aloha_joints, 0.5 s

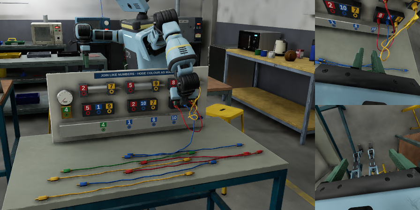R joints 97 35 -79 121 -85 100 -94, 346 -120 326, 0 0 -100, 0 -100 0, 110. L joints -16 122 -76 84 5 86 -10, 22 602 257, -15 -75 -64, -99 17 3, 21. Torso joints 517. Base. Camera 580 1835 671, -33 -89 -30, -94 34 1
[-0.287, 2.136, -1.330, 1.466, 0.088, 1.505, -0.172, 0.19, 1.687, 0.613, -1.374, 2.104, -1.483, 1.739, -1.645, 1.00, 0.517, 0.000, 0.000, 0.000]

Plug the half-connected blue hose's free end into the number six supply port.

[-0.246, 2.059, -1.350, 1.479, 0.340, 1.437, 0.036, 0.19, 1.687, 0.613, -1.374, 2.104, -1.483, 1.740, -1.645, 1.00, 0.517, 0.000, 0.000, 0.000]
